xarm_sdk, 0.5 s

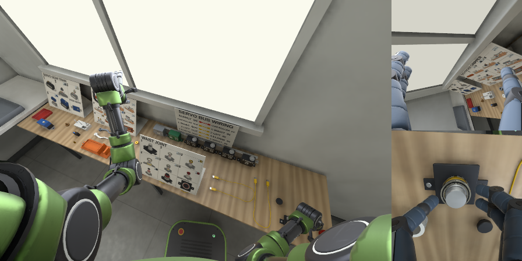R 235 -525 793, 0 1 -100, 14 99 1, 53, tips 0 -35 146, 12 34 147, -12 35 148. L 695 444 1250, 86 31 -41, -38 -14 -91, 126, tips 0 75 145, 12 -74 147, -12 -74 147. Base. Camera 106 8 1747, 59 6 -81, 11 -99 0
right.set_servo_cartesian([235.2, -525.3, 792.6, 179.2, -0.1, 171.8])
right.set_gripper_position(356)
right.move_thumb(0.0, -35.4, 146.1)
right.move_index(11.5, 34.2, 147.2)
right.move_middle(-11.5, 34.9, 147.5)
left.set_servo_cartesian([694.7, 444.3, 1249.6, -114.0, 0.0, -69.9])
left.set_gripper_position(850)
left.move_thumb(0.0, 75.2, 145.4)
left.move_index(11.5, -74.1, 146.5)
left.move_middle(-11.5, -74.1, 146.5)
base.move(0.0, 0.0, 0.0)

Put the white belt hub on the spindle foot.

right.set_servo_cartesian([269.4, -589.9, 828.4, 179.4, -0.1, 169.3])
right.set_gripper_position(474)
right.move_thumb(0.0, -44.7, 145.2)
right.move_index(11.5, 42.4, 146.9)
right.move_middle(-11.5, 42.6, 147.0)
left.set_servo_cartesian([694.7, 445.0, 1249.6, -114.0, -0.1, -69.9])
